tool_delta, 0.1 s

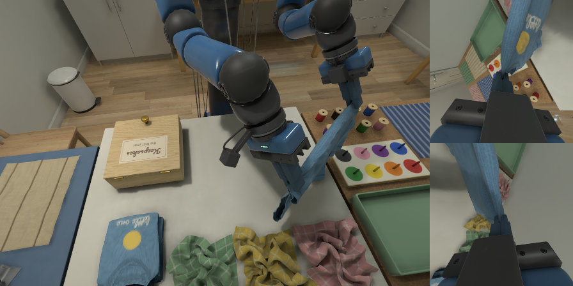R 141 364 164, 47 77 -43, 57 -63 -53, 4. L 341 363 378, 46 78 -43, -57 63 53, 4. Base. Camera 609, -3 81 58, 100 4 0

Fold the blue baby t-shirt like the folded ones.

R501464506502500500498 L498536506498500500498 B500500500
